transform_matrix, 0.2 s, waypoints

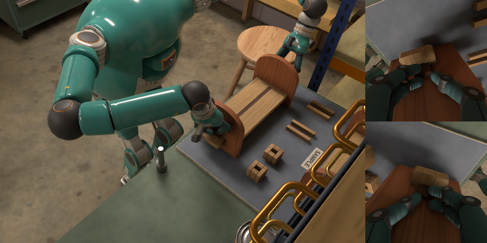R 489 -91 959, 0 42 -91, -93 -34 -16, 10, tips 0 -16 144, 12 11 145, -12 11 142. L 485 254 964, 2 -42 -91, 95 -28 15, 13, tips 0 16 145, 12 -16 147, -12 -13 145. Base. Camera 881 -626 1767, -45 46 -76, 70 71 2
right matrix: 0.372 -0.928 0.002 0.489 -0.843 -0.337 0.421 -0.091 -0.390 -0.158 -0.907 0.959; gripper: 0.010; thumb: 0.000 -0.016 0.144; index: 0.012 0.011 0.145; middle: -0.012 0.011 0.142
left matrix: 0.322 0.947 0.022 0.485 0.864 -0.284 -0.415 0.254 -0.387 0.153 -0.910 0.964; gripper: 0.013; thumb: 0.000 0.016 0.145; index: 0.012 -0.016 0.147; middle: -0.012 -0.013 0.145
base: 0.000 0.000 0.000

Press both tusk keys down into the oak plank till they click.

right matrix: 0.372 -0.928 0.002 0.491 -0.843 -0.336 0.421 -0.091 -0.390 -0.158 -0.907 0.958; gripper: 0.008; thumb: 0.000 -0.013 0.144; middle: -0.012 0.014 0.145
left matrix: 0.321 0.947 0.020 0.487 0.866 -0.285 -0.412 0.255 -0.384 0.149 -0.911 0.963; gripper: 0.018; thumb: 0.000 0.018 0.145; middle: -0.012 -0.016 0.147
